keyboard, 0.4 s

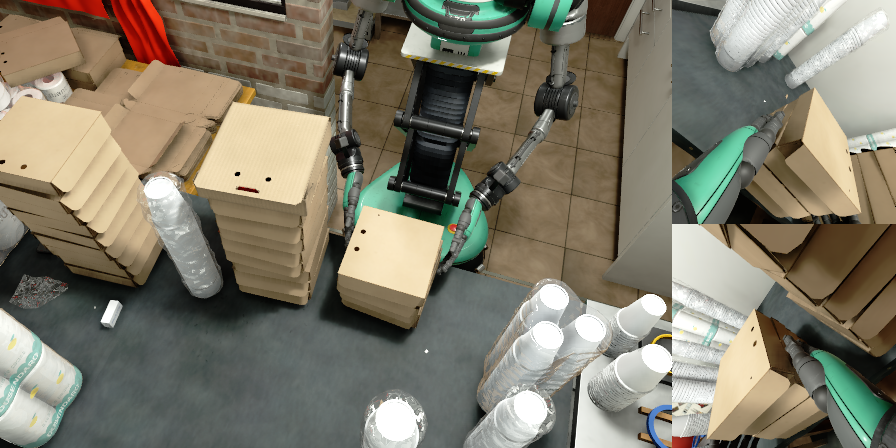R 87 1052 712, 76 15 -63, -62 43 -65, 23, tips 56 104 74, 26 143 99, 4 142 113, -18 145 97, -40 123 85. L 203 1052 681, -99 14 -5, -11 -41 91, 27, tips 56 -104 74, 27 -144 97, 5 -148 108, -18 -141 102, -40 -123 85. Base. Camera 1192, -1 83 55, 100 2 0

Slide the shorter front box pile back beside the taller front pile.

R> d17 r68 w43 i3 e3 l1 z6 index 0 -1 -1 middle 0 10 -10 L> d21 r56 w47 i3 l1 z2 middle -1 -5 -5 ring 0 -1 -2
